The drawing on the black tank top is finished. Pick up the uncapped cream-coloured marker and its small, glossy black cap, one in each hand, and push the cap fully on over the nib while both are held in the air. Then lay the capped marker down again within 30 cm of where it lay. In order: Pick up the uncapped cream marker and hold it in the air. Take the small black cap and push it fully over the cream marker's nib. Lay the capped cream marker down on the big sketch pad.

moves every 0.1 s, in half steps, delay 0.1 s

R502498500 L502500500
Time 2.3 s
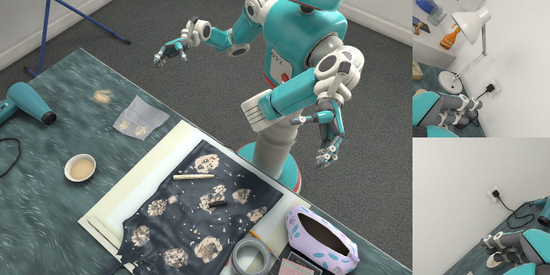C558 R475650406506495400400500494063t510492581i514569582m503570583r492570580l481569568e525686467 L541606315417495445448473581063t510508581i514431582m503430583r492430580l481431568e534647362

hold
Lr500507501l500502501
L504498502i501500500m501500500r500528496l501516505
Li502500500r501542478l504535497
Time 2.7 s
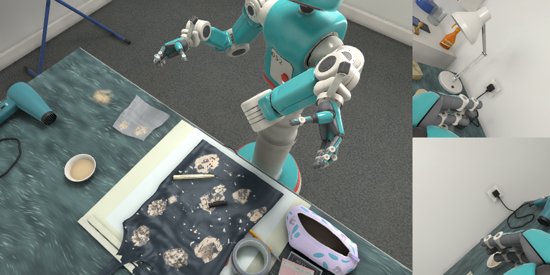C558 R475650406506496400400500494063t510492581i514569582m503570583r492570580l481569568e525686466 L541606315417495445448473581063t510508581i514431582m503430583r492435581l482433569e534647362

Lm501500500r502533465l505540478
Lm501500500r501515470l503525470
Lr500502484l501507477
Lr500500495l500499489
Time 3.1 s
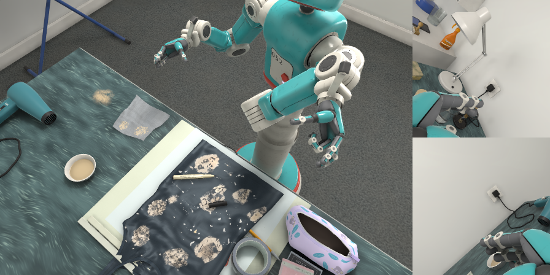C558 R475650406506496400400500494063t510492581i514569582m503570583r492570580l481569568e525686466 L541606315417495445448473581063t510508581i516431582m504430583r493474547l486475546e534647362

hold
hold
Rr500493501l500499501
Ri501500500m501500500r500472496l501484505
Ri502500500r501461481l504464497
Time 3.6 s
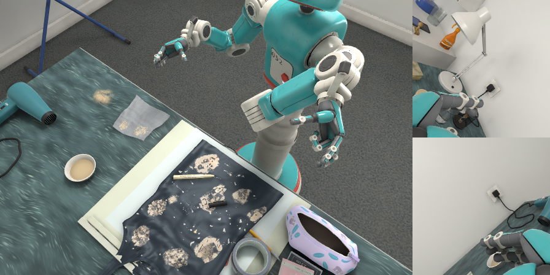C558 R475650406506496400400500494063t510492581i514569582m503570583r492568581l481568568e525686466 L541606315417495445448473581063t510508581i516431582m504430583r493474544l486474540e534647362

Rm501500500r502467465l505460479
Rm501500500r501484469l503475470
Rr501497482l501493476
Rl500501490
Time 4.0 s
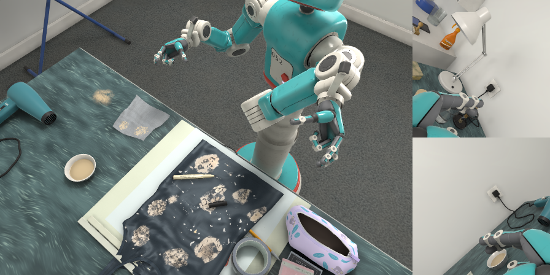C558 R475650406506496400400500494063t510492581i516569582m504570583r493526549l486525551e525686466 L541606315417495445448473581063t510508581i516431582m504430583r493474544l486474540e534647362

Rl500500497
Rl500500499 L502496502
Rl500500498 L500488504494500502500e504504496
L497472510486500505500e511508485
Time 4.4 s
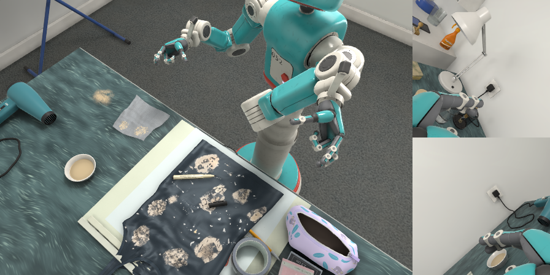C558 R475650406506496400400500494063t510492581i516569582m504570583r494527544l486525541e525686466 L541606315417495445448473581063t510508581i516431582m504430583r493474544l486474540e534646362

L491456519480502506500e518510473
L480448528474504504500e523512466
L465448539470508502500e531516460
L448456548470514498500e541516455
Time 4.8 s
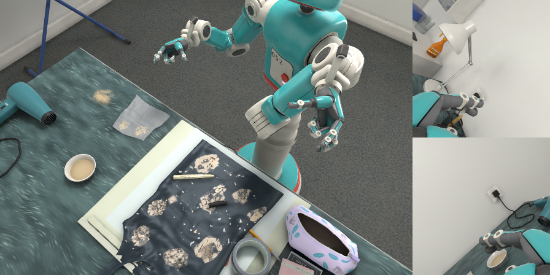C558 R475650406506496400400500494063t510492581i516569582m504570583r494527544l486526539e525686466 L538597318416485447450483585063t510508581i516431582m504430583r493474544l486474540e537648356

L430478552473520490500e548516452
L414512551480522479500e556518452
L405552541492522471500e564518451
L408590527503520464500e571514454
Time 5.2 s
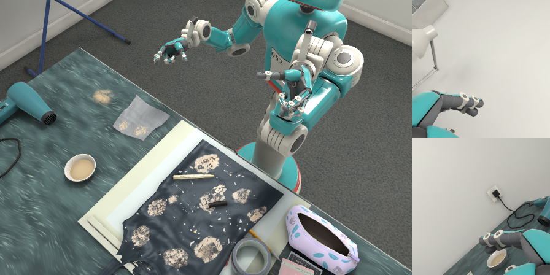C558 R475650406506496400400500494063t510492581i516569582m504570583r494527544l486526539e525686467 L523593329409482462461503592063t510508581i516431582m504430583r493474544l486474540e547651346

L422626508515512459500e573512460
L447650492523504454500e574508466
L476660478527496456500e572504472
L504656470529488460500e567500479
